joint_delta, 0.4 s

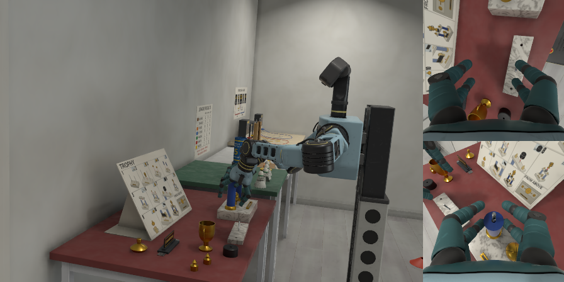R joints 37 27 -59 122 26 -61 116, 461 67 166, 54 61 -57, 75 -66 0, 27, tips 19 -22 131, 19 21 131, -19 23 131, -19 -22 131. L joints 53 86 -61 133 -104 61 -122, 421 253 147, 35 -24 -91, -93 -19 -31, 70, tips 19 43 131, 19 -43 131, -19 -43 131, -19 43 131. Torso joints 642. Base. Camera 120 1843 587, 24 -96 -14, -97 -25 6

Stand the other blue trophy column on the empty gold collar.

R500500500499500499500522t500489500i500511500m500512500r500488500 L500500500500500500500501t500500500m500500500r500500500 B500500500
